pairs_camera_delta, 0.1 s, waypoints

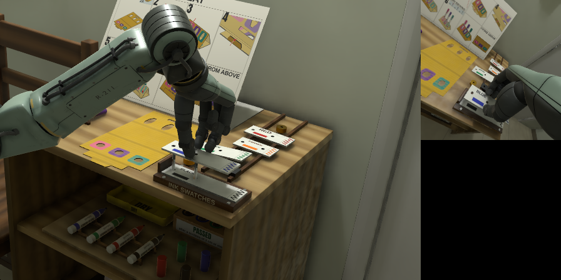R -24 11 1031, -8 90 42, 57 -31 76, 25, tips 19 35 148, 30 77 149, 9 81 150, -14 51 68. Camera 537, 9 -90 -43

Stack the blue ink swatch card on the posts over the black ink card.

position x=+0 y=+2 z=+1 rotation rx=-0.2 ry=-0.1 rz=+0.1 grip=-14 thumb thumb_x=+1 thumb_y=+7 thumb_z=-1 index index_x=-1 index_y=-2 index_z=+0 middle middle_x=+0 middle_y=-5 middle_z=-2 ring ring_x=+0 ring_y=+0 ring_z=+0
